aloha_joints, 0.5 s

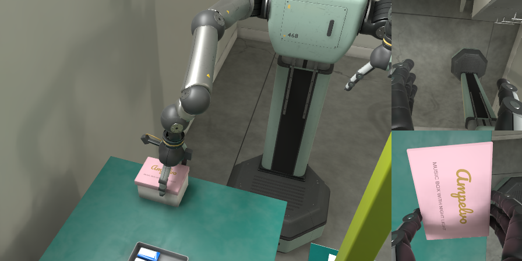R joints 103 11 -137 39 -74 37 -63, 708 -299 76, -1 -11 -99, -100 -1 1, 101, tips 0 -62 145, 23 57 146, 0 57 146, -23 57 146. L joints 156 41 -124 122 -77 46 -108, 408 219 300, 0 0 -100, 0 -100 0, 126, tips 0 76 145, 23 -74 147, 0 -74 147, -23 -74 147. Torso joints 741. Camera 1443 33 991, -70 -24 -67, -32 95 0
[2.715, 0.708, -2.168, 2.137, -1.344, 0.806, -1.881, 1.00, 0.000, 0.076, 0.145, 0.023, -0.074, 0.147, 0.000, -0.074, 0.147, -0.023, -0.074, 0.147, 1.802, 0.190, -2.399, 0.676, -1.289, 0.649, -1.102, 0.80, 0.000, -0.062, 0.145, 0.023, 0.057, 0.146, 0.000, 0.057, 0.146, -0.023, 0.057, 0.146, 0.741]

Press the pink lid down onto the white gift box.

[2.716, 0.708, -2.168, 2.137, -1.344, 0.806, -1.881, 1.00, 0.000, 0.076, 0.145, 0.023, -0.074, 0.147, 0.000, -0.074, 0.147, -0.023, -0.074, 0.147, 1.775, 0.194, -2.391, 0.676, -1.267, 0.630, -1.089, 0.68, 0.000, -0.058, 0.146, 0.023, 0.056, 0.147, 0.000, 0.053, 0.147, -0.023, 0.055, 0.146, 0.741]
